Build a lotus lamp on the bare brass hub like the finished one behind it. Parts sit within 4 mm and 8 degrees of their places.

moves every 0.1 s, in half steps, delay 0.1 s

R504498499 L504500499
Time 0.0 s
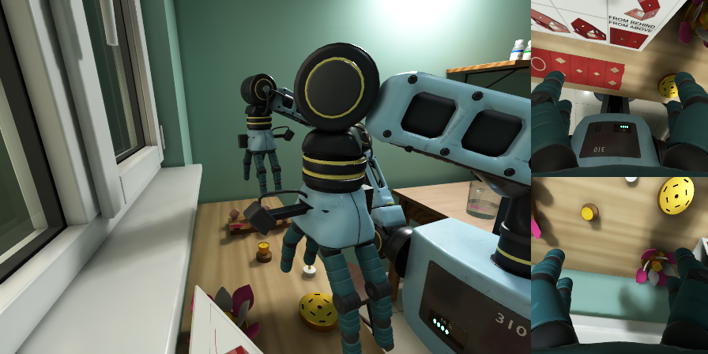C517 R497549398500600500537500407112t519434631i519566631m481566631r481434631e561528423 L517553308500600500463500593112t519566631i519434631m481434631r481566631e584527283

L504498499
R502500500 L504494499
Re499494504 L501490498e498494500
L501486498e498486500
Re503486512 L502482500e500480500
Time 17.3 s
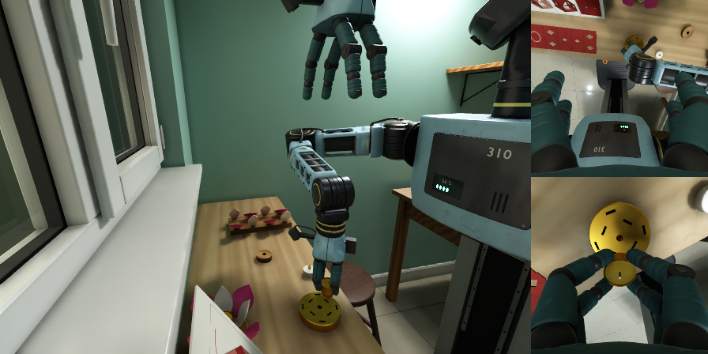C517 R535602365501600500535500594012t519487631i519515630m481516630r481485630e529534440 L529497348500600500471500596112t519566631i519434631m481434631r481566631e593471318

Ri501496499m501494498r501505499
hold
hold
hold
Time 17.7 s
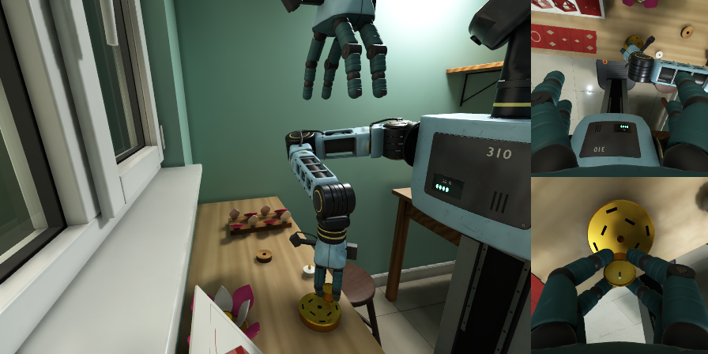C517 R535604365501600499535500594012t519487631i519515631m481516630r481485631e529535440 L529497348500600500471500596112t519566631i519434631m481434631r481566631e593471318

R498502500
R494504501
R485510506
R480512509
R482512509
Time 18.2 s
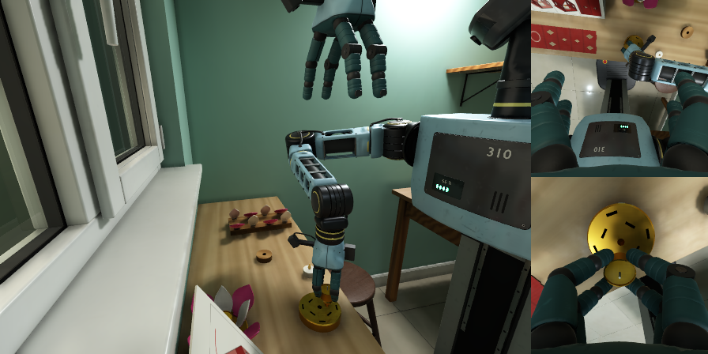C517 R533605366501600499535500594012t519487631i519515631m481516630r481485631e529536441 L529497348500600500471500596112t519566631i519434631m481434631r481566631e593471318

R487508507500500502500
R495504503
hold
hold
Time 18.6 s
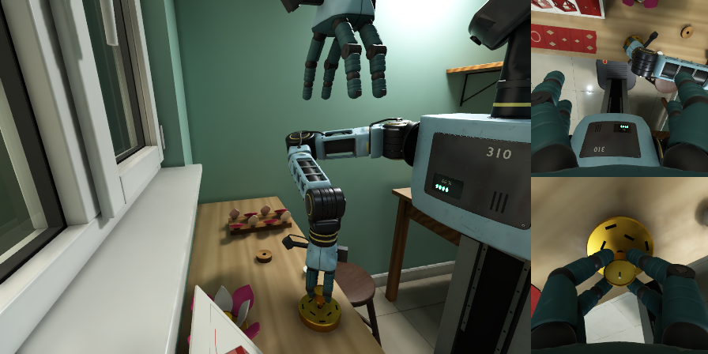C517 R531607367500600499535500594012t519487631i519515631m481516630r481485631e530536442 L529497348500600500471500596112t519566631i519434631m481434631r481566631e593471318

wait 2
R502500500
R502502500
R502506500
R502508500
R502512500
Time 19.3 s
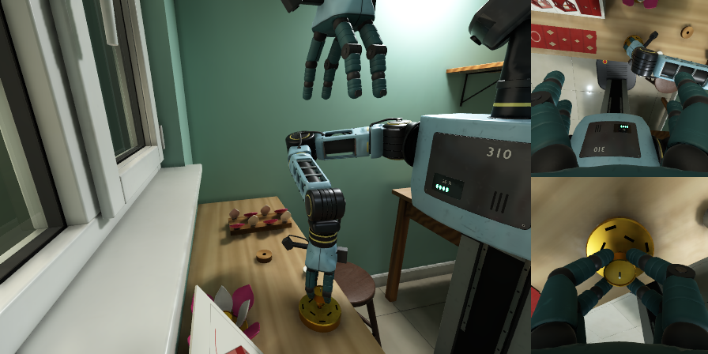C517 R531607367500600500535500594012t519487631i519515631m481516630r481485631e530536442 L529497348500600500471500596112t519566631i519434631m481434631r481566631e593471318

R502512500
R502514500
R502512500
R502510500
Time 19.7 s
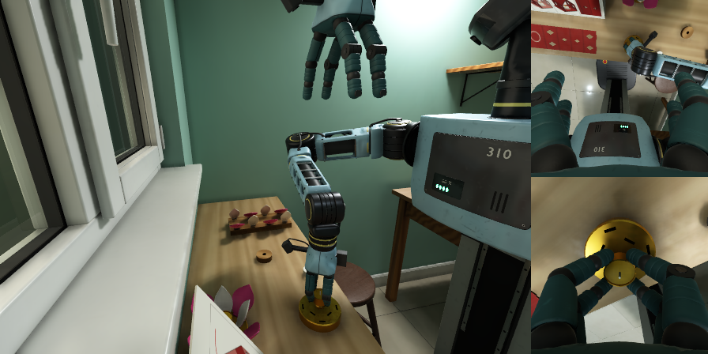C517 R531610367500600500535500594012t519487631i519515631m481516630r481485631e530538441 L529497348500600500471500596112t519566631i519434631m481434631r481566631e593471318

R502508500i501496499m501495499r501506498
hold
hold
R502498500
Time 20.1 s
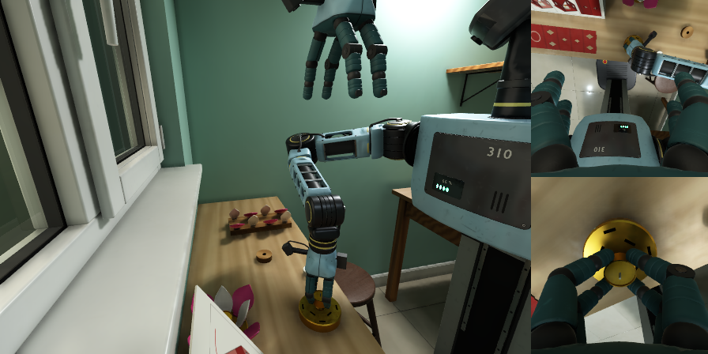C517 R531611367500600499535500594011t519487631i519514631m481516631r481485630e530538441 L529497348500600500471500596112t519566631i519434631m481434631r481566631e593471318

hold
hold
hold
hold
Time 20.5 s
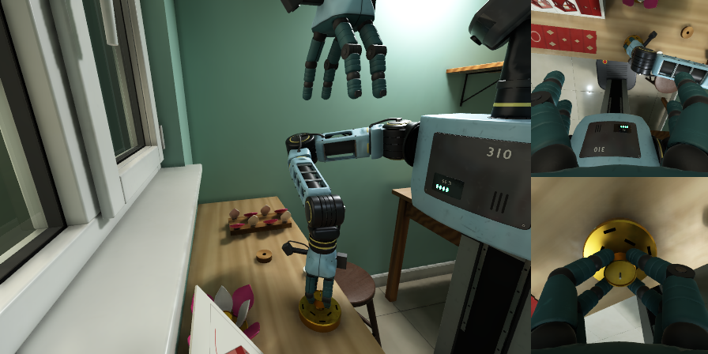C517 R531611367500600500535500594011t518487631i519515631m481516631r481485630e530538441 L529497348500600500471500596112t519566631i519434631m481434631r481566631e593471318

hold
Rt500502500i501497499m501496499r501503499
Rt500501500i500499500m500499500r500501500
Rt500498500i500502500m500502500r500498500
Rt500496500i500504500m500504500r500496500
Rt500492500i500507500m500507500r500493500
Rt500479500i500520500m500520500r500480500
Rt500483500i500517500m500515500r500485500
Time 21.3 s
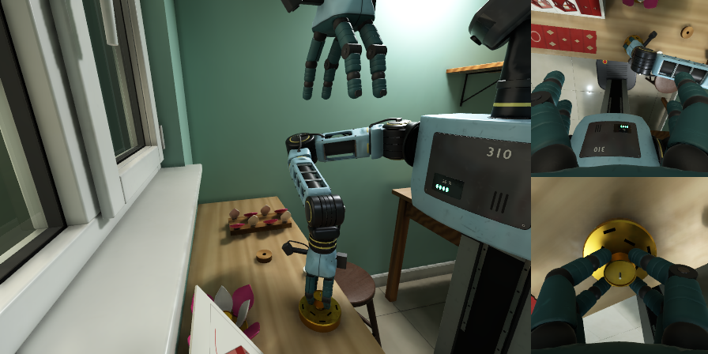C517 R531611367500600500535500594019t519483631i519518631m481520631r481481631e530538441 L529497348500600500471500596112t519566631i519434631m481434631r481566631e593471318

Rt500489500i500511500m500510500
hold
Rr500499500
hold
R502496500
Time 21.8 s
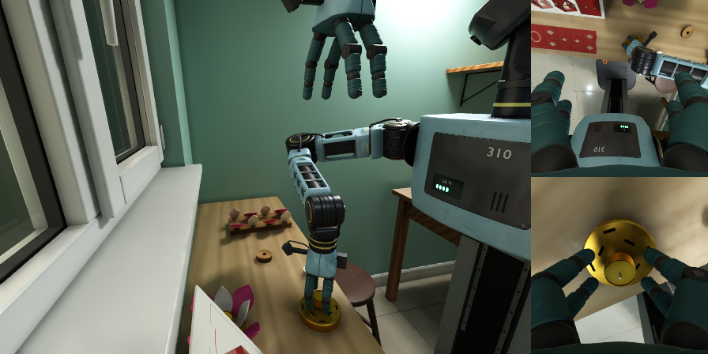C517 R531611367500600500535500594050t519467631i519533631m481534631r481467631e530538441 L529497348500600500471500596112t519566631i519434631m481434631r481566631e593471318

R499484506500502500500
R498452525500508500500
R495428555500516500500
R492426595500526500500
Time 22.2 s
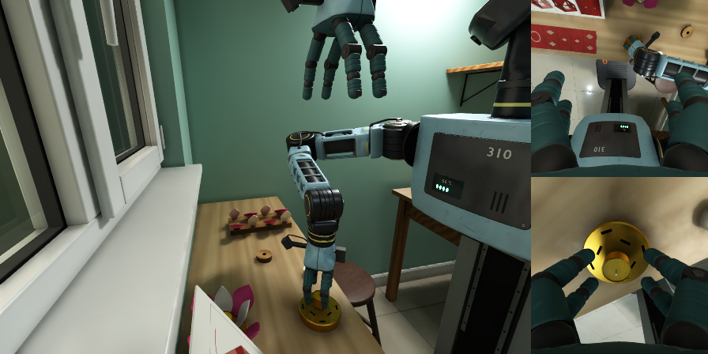C517 R530606369500600499537501593050t519467631i519533631m481534631r481467631e530536443 L529497348500600500471500596112t519566631i519434631m481434631r481566631e593471318

R489444624500536500500
R488468645502542500500
R486486654502544500500
R485496658504546499500
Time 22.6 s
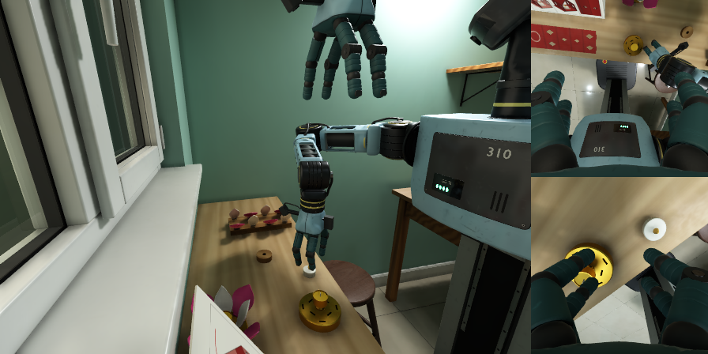C517 R528597394500600498559501581050t519467631i519533631m481534631r481467631e545531469 L529497348500600500471500596112t519566631i519434631m481434631r481566631e593471318

R485500658504546499500
R487500658504546499500
R487500658502546500500
R485498658502546500500
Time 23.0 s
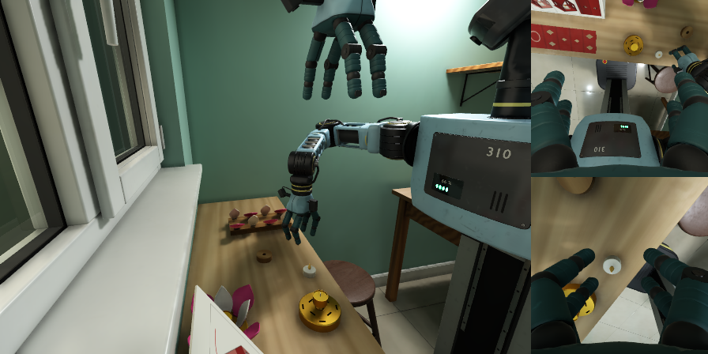C517 R525597422500600499579501562050t519467631i519533631m481534631r481467631e567530485 L529497348500600500471500596112t519566631i519434631m481434631r481566631e593471317

R486498660502546500500e615494540
R486500660504546499500e601498527 Le497502503
R485500656504546499500e587500518
R486500645502542500500e566500511
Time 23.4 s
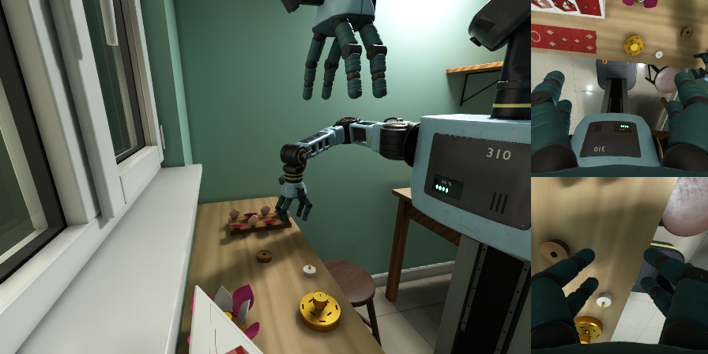C517 R522597449500600499592500538050t519467631i519533631m481534631r481467631e586529490 L529497348500600500471500596112t519566631i519434631m481434631r481566631e593471318

R490500626502536500500
R495500590502526501500
R497498556502516501500
hold
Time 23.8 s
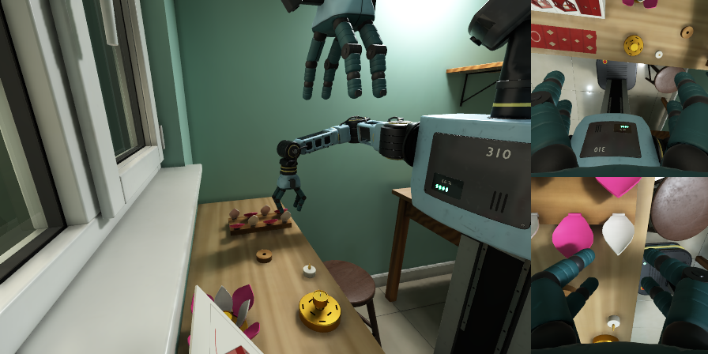C517 R521597466500600499597500522050t519467631i519533631m481534631r481467631e592529491 L529497348500600500471500596112t519566631i519434631m481434631r481566631e593471318

R500498510502504500500
hold
hold
R500500500500498500500
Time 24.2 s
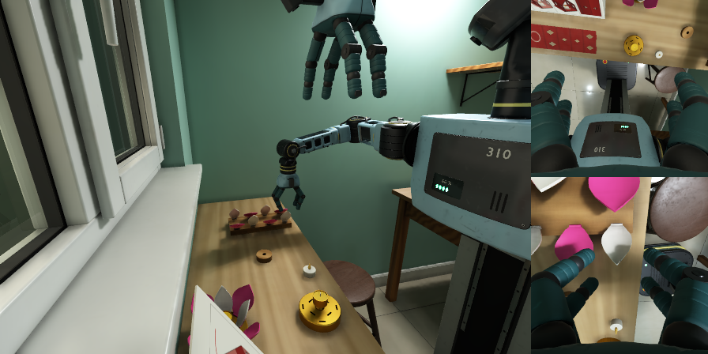C517 R521597468500600500598500520050t519467631i519533631m481534631r481467631e593529491 L529497348500600500471500596112t519566631i519434631m481434631r481566631e593471318

R498504500
R498514500
R498528500502498501500
R498544500
